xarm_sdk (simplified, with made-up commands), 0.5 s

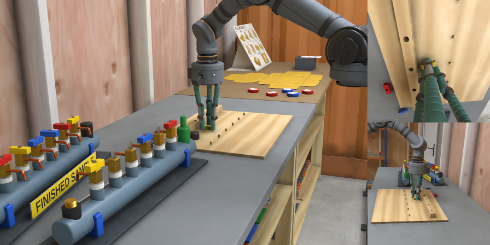R 640 -201 26, 0 -1 -100, -75 -67 1, 22. Base. Camera 176 1028 397, 39 -88 -27, -92 -40 -2
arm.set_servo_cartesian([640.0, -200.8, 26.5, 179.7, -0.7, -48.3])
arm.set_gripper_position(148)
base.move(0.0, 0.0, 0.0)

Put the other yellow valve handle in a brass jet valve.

arm.set_servo_cartesian([639.7, -198.3, 44.0, 179.7, -0.7, -48.5])
arm.set_gripper_position(0)
